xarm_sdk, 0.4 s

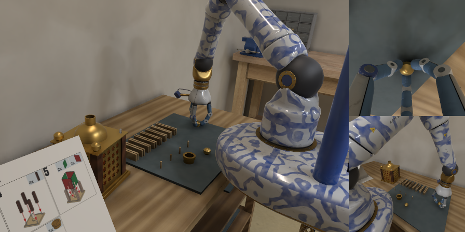R 444 -242 29, 0 -1 -100, 2 -100 1, 19, tips 0 -17 146, 14 8 146, -16 9 146. Base. Camera -58 820 542, 46 -80 -39, -85 -52 6
arm.set_servo_cartesian([443.7, -242.2, 28.7, 179.7, 0.0, 1.3])
arm.set_gripper_position(112)
arm.move_thumb(0.0, -17.1, 145.9)
arm.move_index(14.3, 8.1, 146.3)
arm.move_middle(-16.3, 8.9, 146.4)
base.move(0.0, 0.0, 0.0)

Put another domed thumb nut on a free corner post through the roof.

arm.set_servo_cartesian([443.4, -238.2, 41.4, 179.7, 0.0, 3.8])
arm.set_gripper_position(25)
arm.move_thumb(0.0, -5.8, 140.4)
arm.move_index(-2.0, -1.4, 137.5)
arm.move_middle(-0.6, 0.1, 137.9)
base.move(-0.1, 0.0, 0.0)
